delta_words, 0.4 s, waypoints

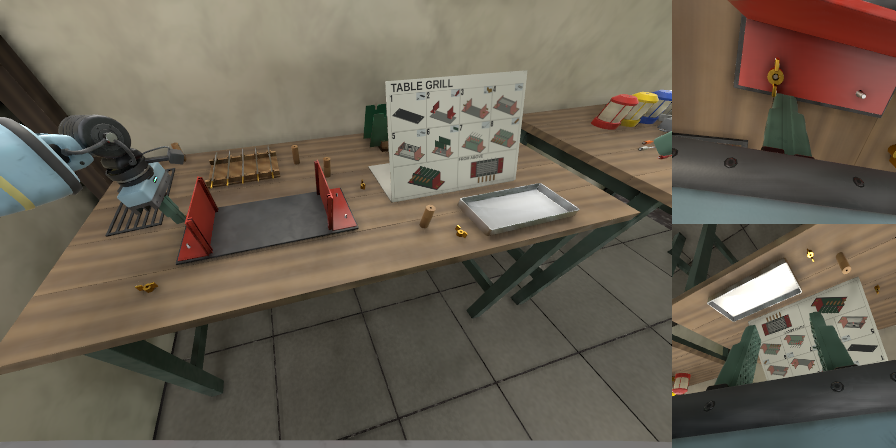R 384 111 224, -1 88 47, -100 -1 -1, 50. L -380 384 386, 16 99 4, 26 0 -97, 0. Base. Head 0 47. Camera 424, 0 73 69, 100 0 0

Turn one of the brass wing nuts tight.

R away 1 L right 5 away 37 tipaway 0 B500500500 E495495
